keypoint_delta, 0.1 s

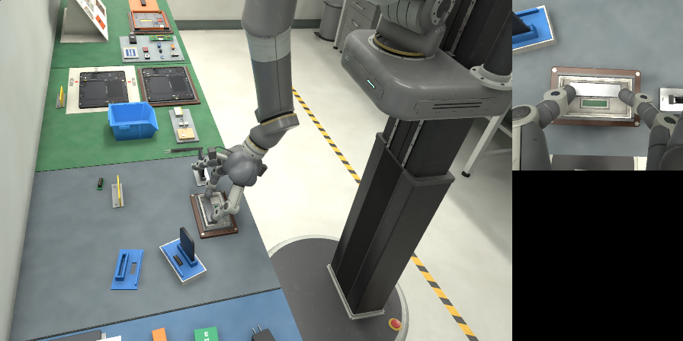R -33 730 739, -47 87 -14, -29 0 96, 61, tips 0 -43 176, 30 121 160, 0 41 178, -30 120 162. Base. Camera 771, 7 64 77, 99 -10 0

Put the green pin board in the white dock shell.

R500500500501500496499500504t500499500i500503498m500501500r500505495 B500500500
